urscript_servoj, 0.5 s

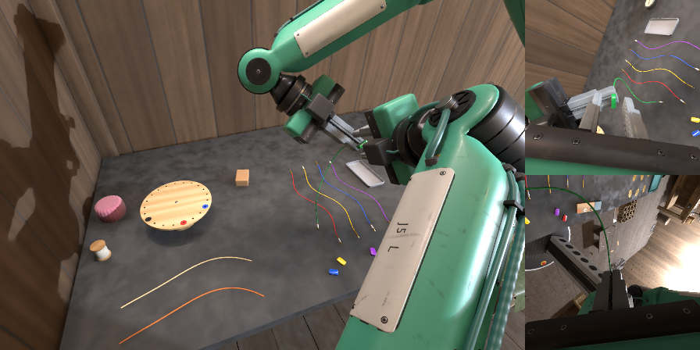R joints -34 139 14 97 148 -114 69, 408 -418 290, -83 2 -56, -44 -63 64, 2. L joints 80 -20 -71 96 42 -70 -27, 393 -393 304, 33 -78 -53, -49 34 -80, 29. Torso joints 574. Camera 467 25 540, 20 -77 -61, -97 -24 -2
servoj([-0.5953, 2.4347, 0.2525, 1.6980, 2.5862, -1.9965, 1.2063]) # right
rq_move(250) # right
servoj([1.3900, -0.3523, -1.2400, 1.6733, 0.7288, -1.2280, -0.4766]) # left
rq_move(187) # left
set_torso([0.574])

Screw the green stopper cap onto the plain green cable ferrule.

servoj([-0.5954, 2.4351, 0.2525, 1.6975, 2.5865, -1.9973, 1.2062]) # right
rq_move(255) # right
servoj([1.3692, -0.3591, -1.2292, 1.6718, 0.7120, -1.2387, 0.6431]) # left
